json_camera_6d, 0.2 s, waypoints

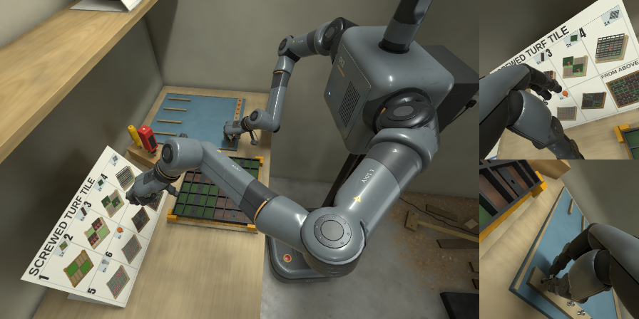R -39 -99 1142, -8 36 93, -98 -21 -1, 0, tips 17 37 124, 24 57 125, 6 44 72, -13 40 63. L -239 105 699, -1 62 78, 99 -11 9, 94, tips 17 8 123, 29 -101 125, 6 -103 125, -13 -40 67. Base. Camera 1726, 0 -63 -77
{"right": {"position": [-0.039, -0.099, 1.142], "rotation": [-0.189, 0.912, -0.365, -0.978, -0.207, -0.010], "gripper": 0.000, "thumb": [0.017, 0.037, 0.124], "index": [0.024, 0.057, 0.125], "middle": [0.006, 0.044, 0.072], "ring": [-0.013, 0.040, 0.063]}, "left": {"position": [-0.239, 0.105, 0.699], "rotation": [-0.142, -0.777, 0.613, 0.990, -0.107, 0.094], "gripper": 0.094, "thumb": [0.017, 0.008, 0.123], "index": [0.029, -0.101, 0.125], "middle": [0.006, -0.103, 0.125], "ring": [-0.013, -0.040, 0.067]}, "base": [0.000, 0.000, 0.000]}

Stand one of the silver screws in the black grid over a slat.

{"right": {"position": [-0.034, -0.041, 1.038], "rotation": [-0.188, 0.912, -0.364, -0.978, -0.206, -0.011], "gripper": 0.001, "thumb": [0.017, 0.040, 0.123], "index": [0.024, 0.055, 0.125], "middle": [0.006, 0.044, 0.072], "ring": [-0.013, 0.040, 0.064]}, "left": {"position": [-0.239, 0.106, 0.699], "rotation": [-0.142, -0.777, 0.613, 0.990, -0.107, 0.094], "gripper": 0.094, "thumb": [0.017, 0.008, 0.123], "index": [0.029, -0.101, 0.125], "middle": [0.006, -0.103, 0.125], "ring": [-0.013, -0.041, 0.067]}, "base": [0.000, 0.000, 0.000]}
